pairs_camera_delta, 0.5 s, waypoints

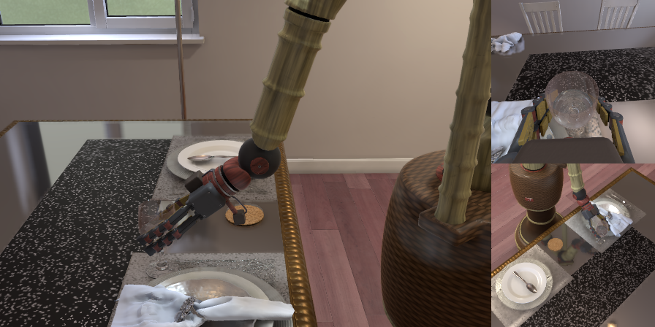R -191 141 1026, -79 55 28, 2 -42 91, 76. Camera 667, -1 -91 -42

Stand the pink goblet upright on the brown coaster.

position x=+40 y=-67 z=+24 rotation rx=+0.0 ry=-0.1 rz=-0.1 grip=-9
